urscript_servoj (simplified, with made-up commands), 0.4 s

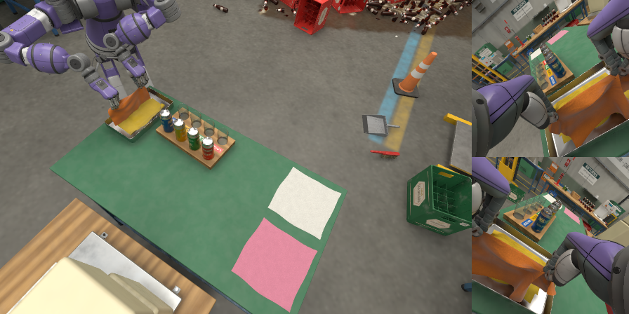R joints 114 62 -97 120 -122 52 -134, 509 -168 131, 5 2 -100, 92 39 6, 0, tips 12 36 123, 21 43 123, 4 46 125, -13 47 122. L joints 127 8 -110 115 63 -95 131, 445 -26 131, 6 3 -100, -92 -39 -7, 0, tips 18 -36 123, 17 -48 125, 5 -42 123, -13 -47 122. Torso joints 446. Base. Camera 1479 -205 1035, -41 34 -85, 55 83 6
right: servoj([1.9850, 1.0780, -1.7002, 2.0899, -2.1352, 0.9110, -2.3340])
right: rq_move(255)
right: set_thumb([0.012, 0.036, 0.123])
right: set_index([0.021, 0.043, 0.123])
right: set_middle([0.004, 0.046, 0.125])
right: set_ring([-0.013, 0.047, 0.122])
left: servoj([2.2176, 0.1459, -1.9113, 2.0097, 1.0962, -1.6627, 2.2882])
left: rq_move(255)
left: set_thumb([0.018, -0.036, 0.123])
left: set_index([0.017, -0.048, 0.125])
left: set_middle([0.005, -0.042, 0.123])
left: set_ring([-0.013, -0.047, 0.122])
set_torso([0.446])
set_base([0.000, 0.000, 0.0000])

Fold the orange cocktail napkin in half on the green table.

right: servoj([2.0010, 1.1280, -1.6979, 2.1446, -2.0793, 0.9578, -2.3606])
right: set_thumb([0.017, 0.053, 0.116])
right: set_index([0.019, 0.035, 0.119])
right: set_middle([0.005, 0.041, 0.121])
left: servoj([2.2070, 0.1297, -1.8677, 2.0353, 1.1502, -1.6852, 2.3152])
left: set_thumb([0.017, -0.052, 0.117])
left: set_index([0.019, -0.035, 0.118])
left: set_middle([0.005, -0.040, 0.122])
set_base([0.000, 0.000, 0.0003])
